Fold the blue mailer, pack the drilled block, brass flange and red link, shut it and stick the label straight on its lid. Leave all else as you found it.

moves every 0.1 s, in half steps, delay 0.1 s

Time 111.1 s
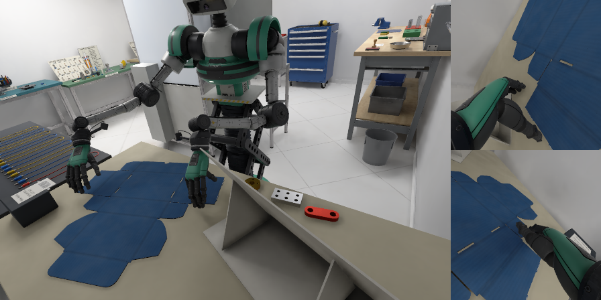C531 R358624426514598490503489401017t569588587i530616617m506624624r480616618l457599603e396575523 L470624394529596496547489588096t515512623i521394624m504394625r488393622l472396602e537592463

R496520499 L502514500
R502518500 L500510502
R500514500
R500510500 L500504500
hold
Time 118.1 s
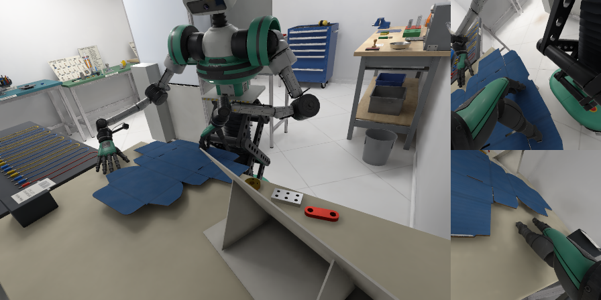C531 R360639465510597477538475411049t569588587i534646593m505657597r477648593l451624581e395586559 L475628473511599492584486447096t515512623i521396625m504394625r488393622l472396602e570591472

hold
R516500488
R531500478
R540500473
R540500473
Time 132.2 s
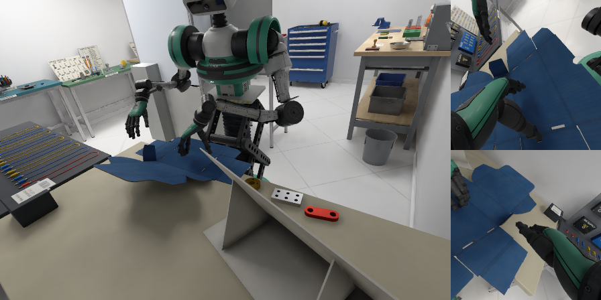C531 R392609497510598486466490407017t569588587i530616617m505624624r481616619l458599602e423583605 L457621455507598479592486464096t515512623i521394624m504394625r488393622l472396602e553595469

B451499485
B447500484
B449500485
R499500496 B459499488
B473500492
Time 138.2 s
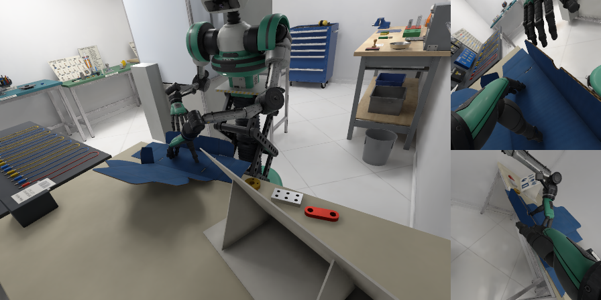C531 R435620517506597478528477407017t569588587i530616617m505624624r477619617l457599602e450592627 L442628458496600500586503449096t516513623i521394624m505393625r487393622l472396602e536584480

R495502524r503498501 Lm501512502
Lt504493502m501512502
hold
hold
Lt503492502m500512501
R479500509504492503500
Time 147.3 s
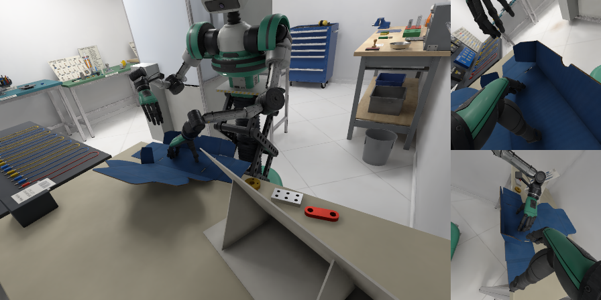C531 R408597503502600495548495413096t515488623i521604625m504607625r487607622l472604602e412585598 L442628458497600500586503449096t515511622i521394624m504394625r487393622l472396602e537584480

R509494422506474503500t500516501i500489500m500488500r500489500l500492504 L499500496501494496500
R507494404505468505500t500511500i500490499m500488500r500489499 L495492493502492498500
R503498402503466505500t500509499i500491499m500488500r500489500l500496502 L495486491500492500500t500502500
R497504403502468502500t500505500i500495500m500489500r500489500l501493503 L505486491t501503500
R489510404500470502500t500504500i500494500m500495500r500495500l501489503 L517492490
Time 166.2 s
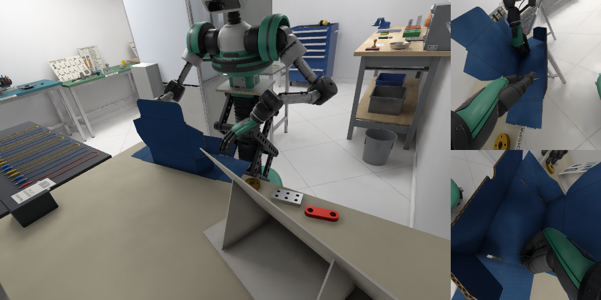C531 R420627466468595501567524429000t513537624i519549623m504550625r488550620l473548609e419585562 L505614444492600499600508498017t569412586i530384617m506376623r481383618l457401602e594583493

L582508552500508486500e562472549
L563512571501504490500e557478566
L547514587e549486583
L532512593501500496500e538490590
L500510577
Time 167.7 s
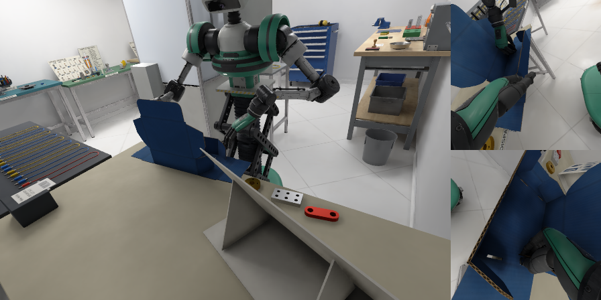C531 R420627466467595501567524429000t513537624i519549623m504550625r488550620l473548609e419585562 L503617458504600500600496498017t569412586i530384617m505376624r482384619l457401602e598582498

L438488465498506482500
L438488477498506484500
L439490490500506486500
L443492502500504488500
L452494512499502490500i500496498
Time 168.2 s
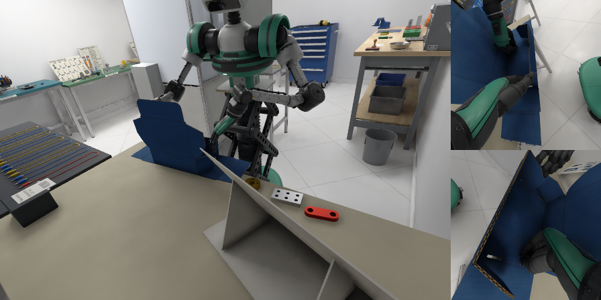C531 R419627466467595501567524429000t513537624i519549623m504550625r488550620l473548609e419585562 L489614452519598499598481493016t569412586i530386618m505376624r481384619l457401602e577585483

L472498510499500494500
L490494503
L503462492499500504500i501498499
L512430487501498510500
L534436489502492518500
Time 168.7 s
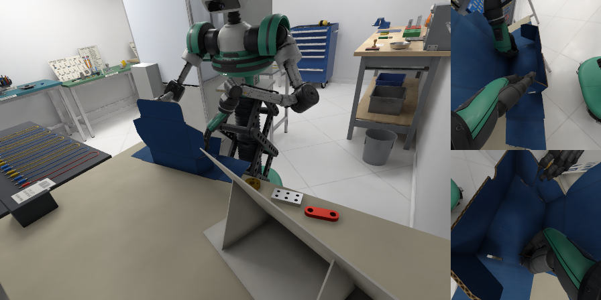C531 R419627466468595501567524429000t513537624i519549623m504550625r488550620l473548609e419585562 L486608453520598498598480493018t569412586i530383617m505376624r481384619l457401602e571585480

L553458493500488526500i501499500
L565472495502486533500i500501501e591502557
L561476496502486531500
L537486497502490518500
hold
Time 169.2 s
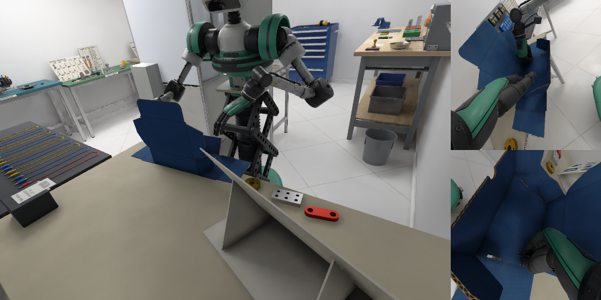C531 R419627466467595501567524429000t513537624i519549623m504550625r488550620l473548609e419585562 L499597452496600499600504504018t569412586i530383617m505376624r481384619l457401602e588584489

hold
hold
hold
L498502498t504509506i498502501m500501500
Lt502539524i495505504m500506501r501502501l501499500
Lt480571537i493507506m499512502r504505502l505498501
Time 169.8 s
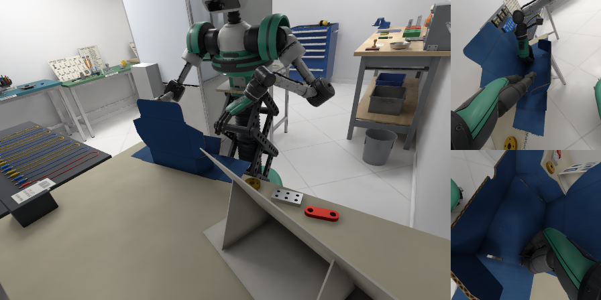C531 R419627466468595501567524429000t513537624i519549623m504550625r488550620l473548609e419585562 L499597452495600500600505505019t570414588i530384617m505376624r481384619l457401602e590584491

Lt449583529i493509506m499513501r506508502l509497501
Lt450558514m499508500r505507502l512496500
Lt465532500m499506500l510498500
Lt486514496m500503499
Lt493507498l502499500
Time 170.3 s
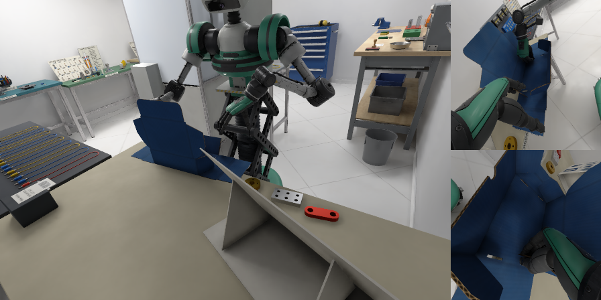C531 R419627466468595501567524429000t513537624i519549623m504550625r488550620l473548609e419585562 L500597452495600500600505505096t522505625i521396625m504392626r487392621l469396602e590584491

L498504498500498502500l501499499
L507516505499488510500
L519530511495476520500
L526536516495470524500
L528536516493468523500
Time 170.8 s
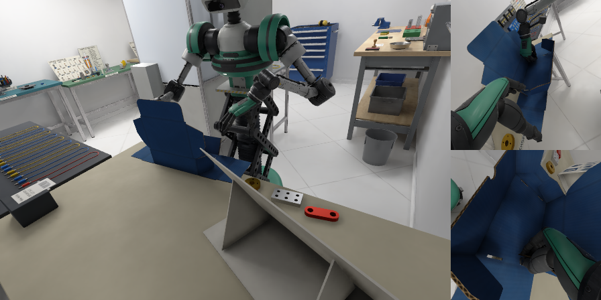C531 R419627466468595501567524429000t513537624i519549623m504550625r488550620l473548609e419585562 L501600453488599498598513513096t515512623i521396625m504394625r487393622l472399604e595586499

L526536516493470523500
L526540516493470523500
L526550520495474522500
L526562528493478519500
L525580538494484515500e501476613
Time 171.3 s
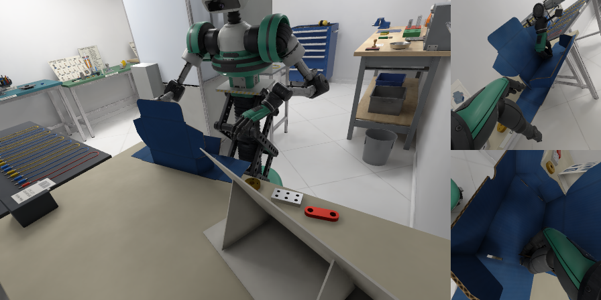C531 R419627466468595501567524429000t513537624i519549623m504550625r488550620l473548609e419585562 L509610458468594486586535537096t515512623i521396625m504394625r487393622l473399604e600589532

L524594544494490511500e504470589
L515600536495492509500
L507598521495492507500
L497594508497490506500
L492588497497492506500e480520495
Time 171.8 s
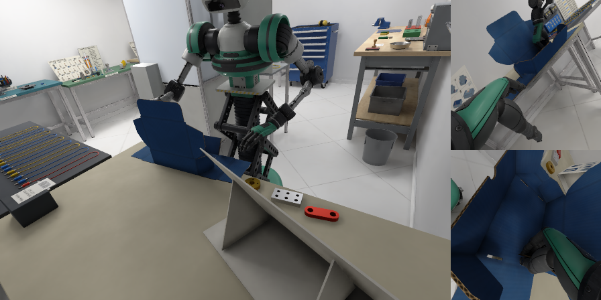C531 R419627466468595501567524429000t513537624i519549623m504550625r488550620l473548609e419585562 L514633466459588477577547544096t515512623i521396625m504394625r487393622l473399604e601583551

L484578484497494504500e467532489
L479566473498496502500e462536481
L477540463e470532470
L474520456e481526461
L474506452e486522456
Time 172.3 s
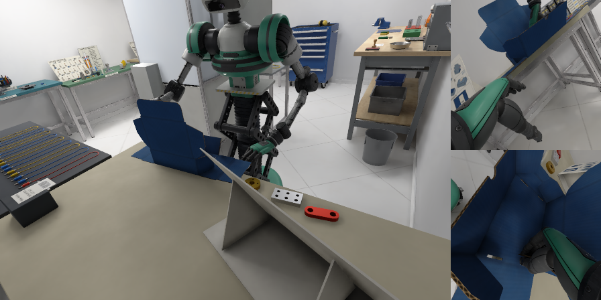C531 R419627466468595501567524429000t513537624i519549623m504550625r488550620l473548609e419585562 L510651462458586473573550547096t515512623i521396625m504394625r487393622l473399604e593590547

L474498456e487516460
L479478475504502503500e500506472
L485458492507504505500
L492450499512506504500
L494446497514506504500
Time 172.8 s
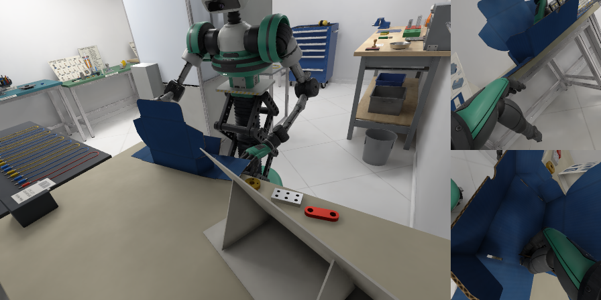C531 R419627466468595501567524429000t513537624i519549623m504550625r488550620l473548609e419585562 L505648454456586476573550547096t515512623i521396625m504394625r487393622l473399604e592593539

L497444492514504504500m500499500
L497444492514504502500m499498500
L487448494516502502500
L474454500516500502500
L469454502512498504500m501497499
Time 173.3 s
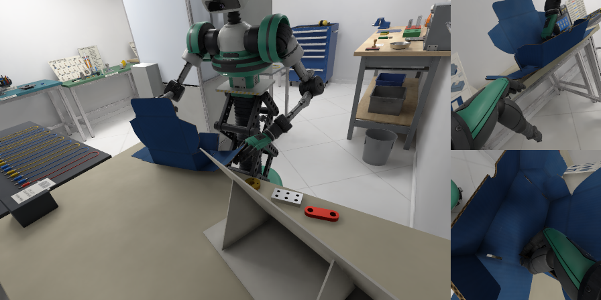C531 R419626466468595501567523429000t513537624i519549623m504550625r488550620l473548609e419585562 L504634454453587489573546550096t515512623i521396625m503395626r487393622l473399604e596591534

L473450502508496503500
L478446501505496505500m502496499
L475444503503494506500i501495499m502496499e480510513
L468450510497488508500i501494498m502496499e467514536
L461458519491482509500i502492497
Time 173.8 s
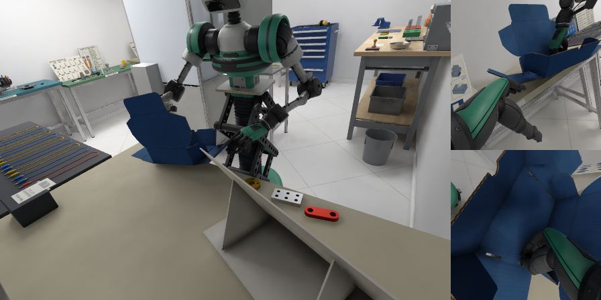C531 R419625465470595499568521429000t513537624i519550623m504550625r488550620l473548609e419585563 L499621455449586493568545557096t515512623i520399626m503394626r487393622l473399604e593593536

L454462526487478508500i503490497m502497499e452510568
L448464529485476506500i504490497m502498499e444506571
L442468528484476502500i505490497m502500499e427504577
L444472523484476500500m500502500e417500577
L466482513490484499500i505496498m499503501e445496551
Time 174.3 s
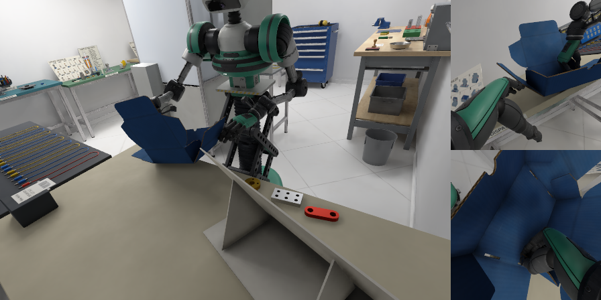C531 R419626465469595499568521429000t514538624i519549623m504549624r488550620l473548609e419585563 L490611460446580474551556565096t515512623i519393623m505391624r487393622l473399604e580595553

L487494506
Li503499500
Li502499500
L496502497i501500500
L493502491511506506500e521512465
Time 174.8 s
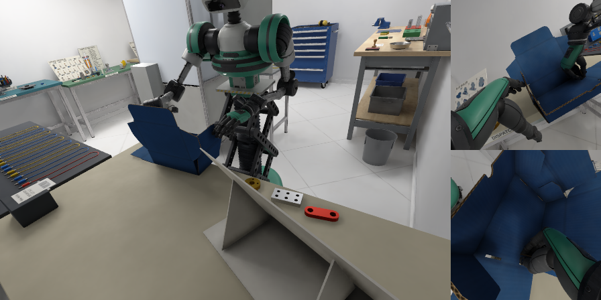C531 R419627465467594501567524429000t514538624i519549623m504550624r488550620l473548609e419585562 L486609462448579467547559566096t515512623i523390623m504394625r487393622l473399604e573595560

L492504483525512511500i500501501e542518427
L493504477533514513500i499501500e551516408
L495502475533514513500
L493504477533514513500i499501500
L491504477532514515500i499501501
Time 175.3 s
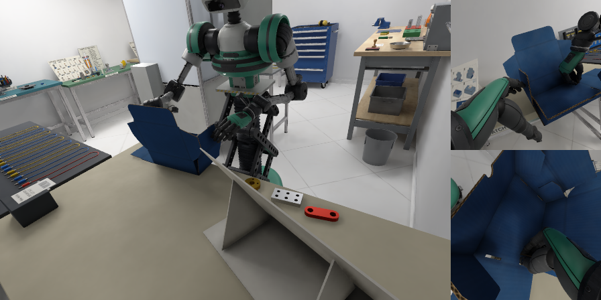C531 R419627465467594501567524429000t514538624i519550623m504550624r488550620l473548609e419585562 L484609459439578488548549573096t515512623i522393623m504394625r487393622l473399604e581598543

L491504477532512515500i499502501
L491506475532508515500
L489508474532506515500
L487510476532506515500
L487510476532508515500
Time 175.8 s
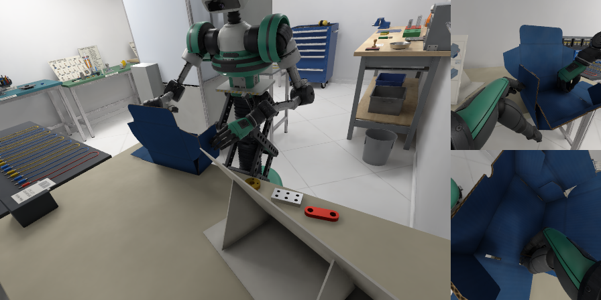C531 R419627465467594501567524429000t514538624i519550623m504550625r488550620l473548609e419585562 L482610454429569516550533580096t515512623i521395624m504394625r487393622l472398604e584599528

L487512474534506517500
L485512474534504517500i501500499
L483514474532502517500
L480514471532500517500
L478516469532498518500i500503502
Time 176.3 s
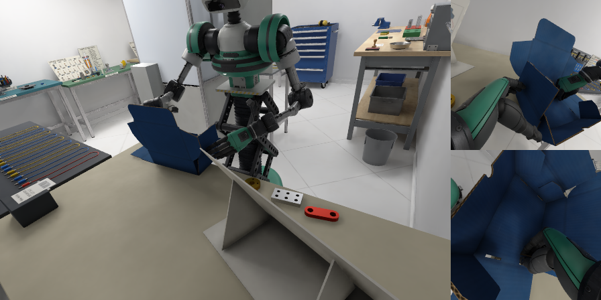C531 R419627465467594501567524429000t514538624i519550623m504550625r488550620l473548609e419585562 L479612449421549537550516585096t515512623i521396624m504394625r487393622l472398604e579600519

L478518469532498518500i500506502
L476518468530498516500i500507502
L470514457521500511500i500503500
L463508444511500508500i499503501
L460504436503502505500
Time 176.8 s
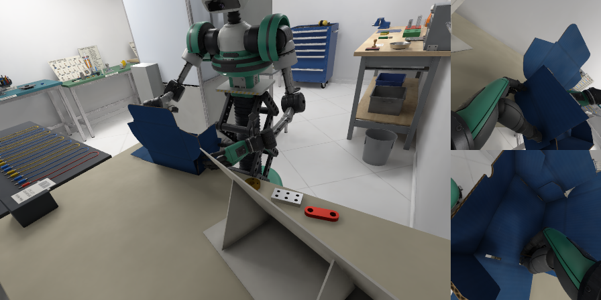C531 R419627465467594501567524429000t514538624i519550623m504550625r488550620l473548609e419585562 L473615440415525547548500588096t515512623i521402626m504394625r487393622l472398604e568601512

L462504440501504504500i500503501
L467502463502516502500i500499500
L471502488502528500500i501492498
L474500500500536498500t501498501i500491498
L477500505500538498500t502497501i500493498
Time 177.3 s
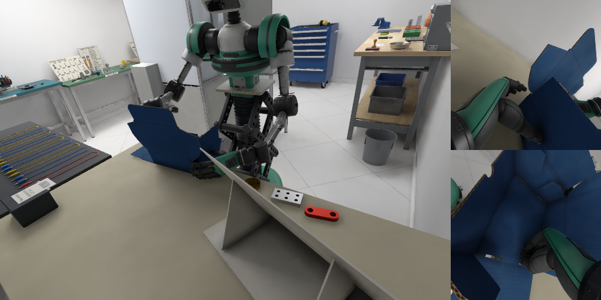C531 R419627465467594501567524429000t514538624i519550623m504550624r488550620l473548609e419585562 L465615430421520557559500581096t514514622i521401626m504394625r487393622l472398604e555597496

L479498509500538500500i500497499
L482498512500534500500t502496502
L490498511498522498500
L499500510t503497501
L505502511t504499501
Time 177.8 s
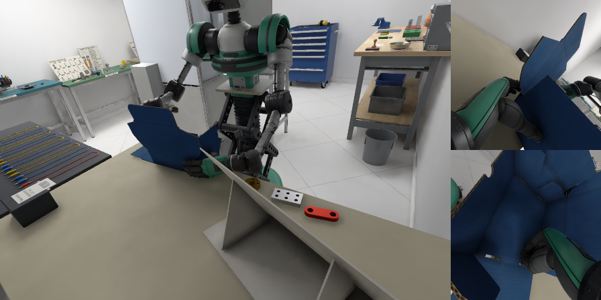C531 R419627465467594501567524429000t514538624i519550623m504550624r488550620l473548609e419585562 L462615433442520579580500560096t513511623i521394624m504394625r487393622l472398603e546588482

L505502511
hold
L498502502t502500500
hold
Lt501501500
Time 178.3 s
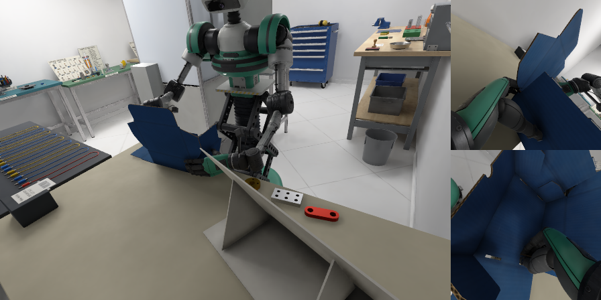C531 R419627465467594501567524429000t514538624i519549623m504550624r488550620l473548609e419585562 L463615435442521579580500559096t516511623i521393624m504394625r487393622l472398603e548589484

Li500502501
hold
Rt502513495i500499500m500499500
Rt499489499i500500501
Rt500491499i500500501 Lt500499500
Rt501490498i500501500
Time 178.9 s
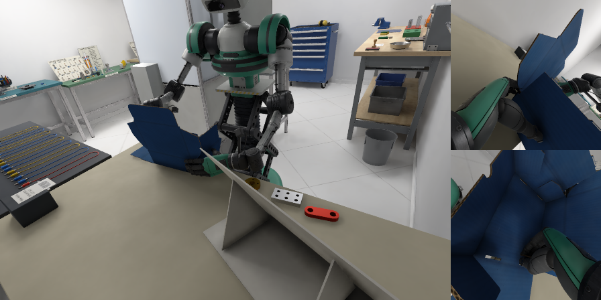C531 R419627465467594501567524429000t513535624i519548623m504550625r488550620l473548609e419585562 L463615435442521579580500559096t516513623i521394624m504394625r487393622l472397603e548589484

Rt501492499m500501500
Rt500497501i500509504m500504502 Li501501500
Rt499503501
Rt499506501 Lt501497501
Rt500510501i500507504 Lt501497501
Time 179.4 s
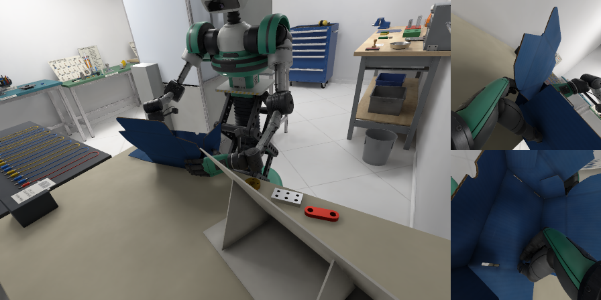C531 R419628466467594502566525429004t514525624i519542620m505546623r488550620l473548609e419585562 L463615435442521579580500559096t515513622i521395624m504394625r487393622l472397603e548590484

Rt501511501
Rt502511500
Rt503511499 Lt501497501
Rt503509497i500507502m500502501 Lt501496501
Rt503505496 Li501503501
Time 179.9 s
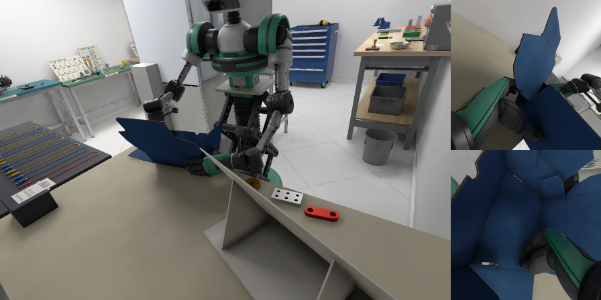C531 R419628466467594502566525429000t513532626i519543621m505548624r488550620l473548609e419585562 L463615435442521579580500559096t515513623i521394624m504394625r487393622l472397603e548590484

Lt501496501i501504501
Rt502498498 Lt501496501i501505502
Rt501496499 Lt501496501i500507502
Rt501496500 Lt501497500
Rt501497502m500504503 Li500507501
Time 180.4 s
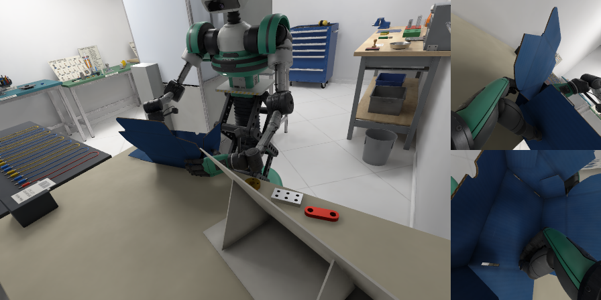C531 R419628466467594502566525430000t514530623i520542619m505546622r488550620l473548609e419585562 L463615435442521579580500559096t515511623i521396625m504394625r487393622l472397603e548590484

Rt501501502 Li500506501
Rt500503501
Rt501505500 Li500505501
Rt501507499i500506503m500504502 Li500506502
Rt501509499 Lt502498501
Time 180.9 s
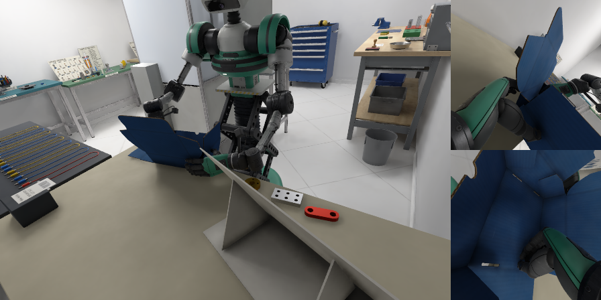C531 R419628466467594502566525430002t514528625i520543620m505547623r488550620l473548609e419585562 L463615435442521579580500559096t515510623i521401625m504394625r487393622l472397603e548589484

Rt502511498 Li500507502
Rt502512497
Rt502512496 Li499505501
Lt501498500i499503500
hold
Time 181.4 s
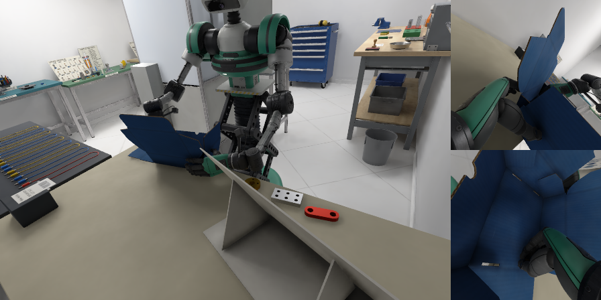C531 R419628466466594502566525430000t514531624i520543620m505548623r488550620l473548609e419585562 L463615435442521578580500560096t516510623i521403627m504394625r487393622l472397603e548590484

Li500502500
Rt500497501 Li500504501
Rt500494502
Rt500492502
Rt500490502 Li500503501
hold
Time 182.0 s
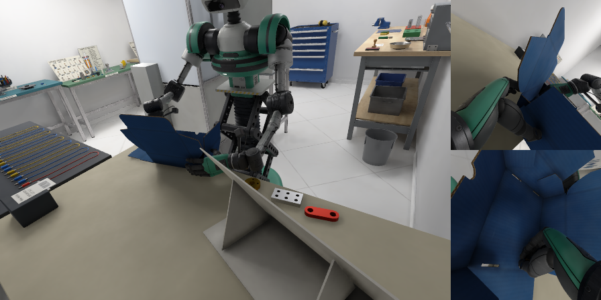C531 R419628466467594502566525430001t513529625i520543620m505547623r488550620l473548609e419585562 L463615435442521579580500560095t516509623i520404627m504394625r487393622l472397603e548590484

Rt501498499 Li500500499
Rt501504499 Li500499499
Rt501506499 Li500498499
Rt501508499
Rt501511498
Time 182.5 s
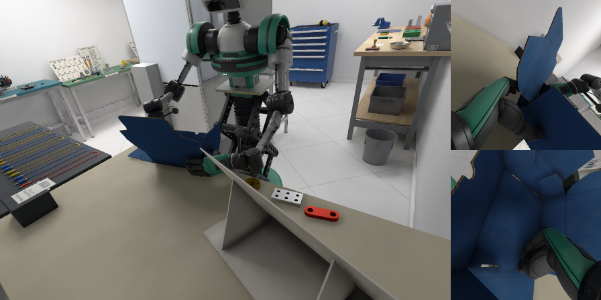C531 R419628466467594502566525430004t514526625i520542619m505547622r488550620l473548609e420585562 L463615435442521579580500559096t516509623i520402626m504394625r487393622l472397603e548590484

Rt502514497 Lt500499500i501502501
Rt503515497
Rt503514497 Li501503501
Rt503511498 Li501504501
Li501503501
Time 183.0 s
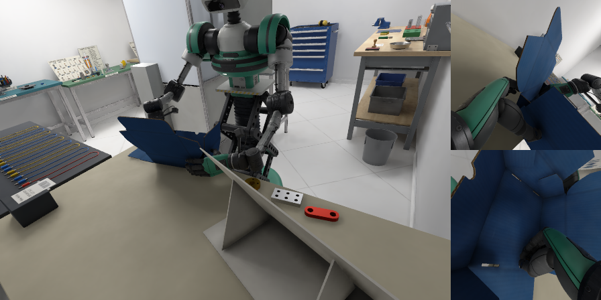C531 R419628466467594502566525430000t514533624i520544620m505548623r488550620l473548609e419585562 L463615435442521579580500560096t516509622i520402626m504394625r487393622l472397603e548590484

hold
Li501502500
Li501501500
hold
Li501502501
L498500500
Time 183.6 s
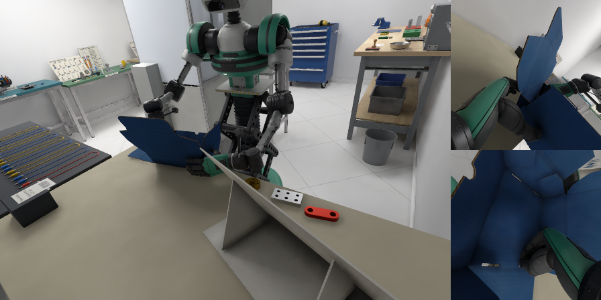C531 R419628466466594502566525430000t514533624i520544620m505548623r488550620l473548609e419585562 L463615435442521579580500560096t516509622i521402626m504394625r487393622l472397603e548590484

L499500504i501501500
L501502506
L501502506i500500499
L501502506i500501500
L503500508i500503501
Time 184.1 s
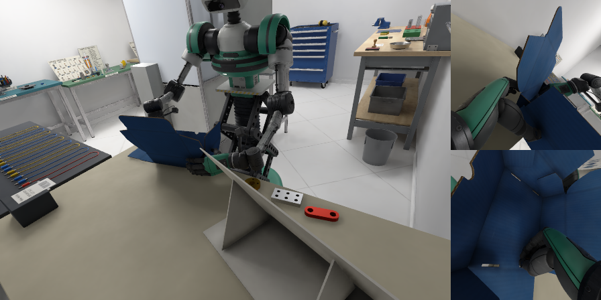C531 R419628466466594502566525430000t514534624i520544620m505548623r488550620l473548609e419585562 L463615436442521578580500560096t516509623i521401626m504394625r487393622l472397603e549590485

hold
L499502504i501505501
Li501503501
Li501503501
hold
